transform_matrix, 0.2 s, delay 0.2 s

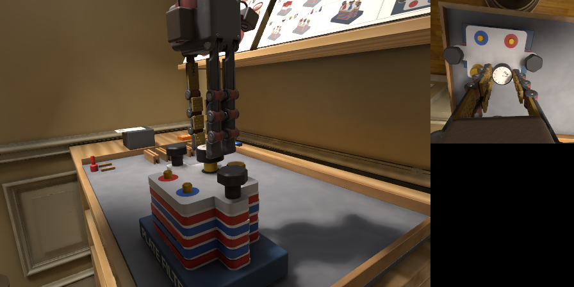R 483 26 176, 0 0 -100, -29 96 0, 38. Camera 350 -313 252, 38 90 -23, 92 -39 -4
matrix: -0.956 -0.294 -0.003 0.483 -0.294 0.956 0.002 0.026 0.003 0.003 -1.000 0.176; gripper: 0.038

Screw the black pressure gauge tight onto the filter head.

matrix: -0.955 -0.295 -0.004 0.483 -0.295 0.955 0.001 0.026 0.003 0.002 -1.000 0.176; gripper: 0.053
